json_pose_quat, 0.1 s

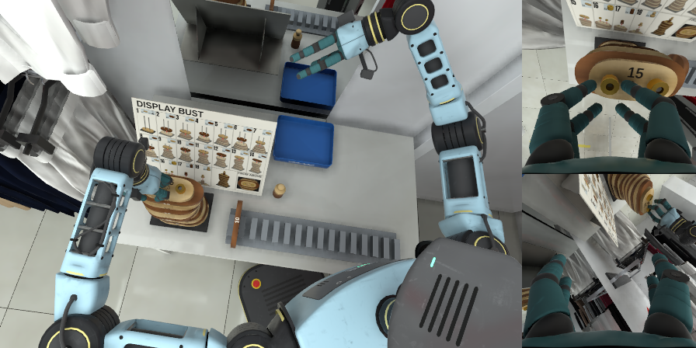R 585 -84 475, 23 74 -64, -52 65 56, 112, tips 19 -66 131, 19 66 131, -19 66 131, -19 -66 131. L 471 347 273, 0 0 -100, -38 -92 0, 31, tips 19 23 130, 19 -24 131, -19 -17 129, -19 17 129. Base. Camera 203 226 1006, 28 -20 -94, -35 -93 9
{"right": {"position": [0.585, -0.084, 0.475], "rotation": [0.217, -0.204, 0.881, 0.367], "gripper": 0.112, "thumb": [0.019, -0.066, 0.131], "index": [0.019, 0.066, 0.131], "middle": [-0.019, 0.066, 0.131], "ring": [-0.019, -0.066, 0.131]}, "left": {"position": [0.471, 0.347, 0.273], "rotation": [0.002, -0.981, 0.194, -0.002], "gripper": 0.031, "thumb": [0.019, 0.023, 0.130], "index": [0.019, -0.024, 0.131], "middle": [-0.019, -0.017, 0.129], "ring": [-0.019, 0.017, 0.129]}, "base": [0.000, 0.000, 0.000]}

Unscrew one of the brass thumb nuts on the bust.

{"left": {"position": [0.480, 0.357, 0.273], "rotation": [0.004, -0.854, 0.520, -0.001], "gripper": 0.032, "thumb": [0.019, 0.024, 0.131], "index": [0.019, -0.025, 0.131], "middle": [-0.019, -0.023, 0.131], "ring": [-0.019, 0.023, 0.131]}}
